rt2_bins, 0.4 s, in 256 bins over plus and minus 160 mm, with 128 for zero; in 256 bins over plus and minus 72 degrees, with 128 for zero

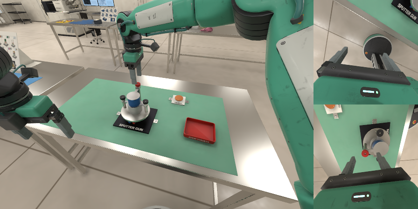R 640 75 213, -1 0 -100, -98 21 1, 66. L 347 300 206, 0 0 -100, 0 -100 0, 110. Camera 138 0 503, 74 -2 -68, -3 -100 0

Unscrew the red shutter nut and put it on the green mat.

0 129 127 115 128 128 118 162 128 128 128 128 128 128 0
